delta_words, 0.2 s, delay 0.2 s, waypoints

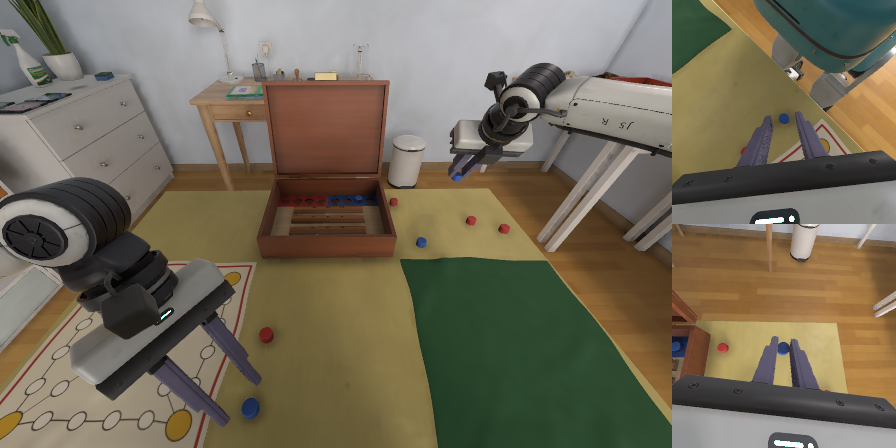R 301 316 547, 7 82 57, 99 0 -12, 20. L -127 371 95, 35 91 -24, -57 0 -82, 40. Base. Head 0 42. Camera 432, 0 67 74, 100 0 0

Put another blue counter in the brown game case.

R left 81 near 1 cw 2 close 20 L away 1 tipaway 0 B500500500 E500498
